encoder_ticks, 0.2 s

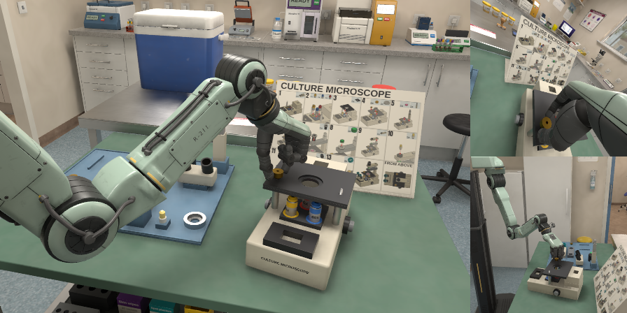R joints 51 23 102 -2 -86 2, 479 -480 171, 1 -2 -100, 58 -81 2, 15, tips 20 32 149, 21 78 150, 8 53 84, -13 49 75. Torso joints 743. Camera -233 -367 561, 89 -2 -45, -1 -100 3
2633,2307,3204,2026,1066,2075,15,20,32,149,21,78,150,8,53,84,-13,49,75,743

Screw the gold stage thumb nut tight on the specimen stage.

2632,2307,3203,2026,1066,2075,10,4,37,149,36,74,150,8,53,84,-14,49,75,743
